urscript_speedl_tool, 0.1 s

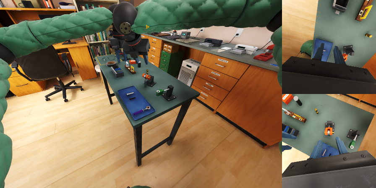R 5 191 499, 26 84 47, 92 -7 -39, 44. L -117 216 587, 0 100 0, 85 0 53, 32. Camera 404, 0 64 77, 100 0 0

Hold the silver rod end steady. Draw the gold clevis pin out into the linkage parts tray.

speedl(in_tool([-0.090, -0.045, 0.149, -0.13, 0.49, 0.31]), a=5) # right
rq_move(151) # right
speedl(in_tool([-0.130, 0.166, 0.033, 0.00, 0.03, -0.54]), a=5) # left
rq_move(180) # left
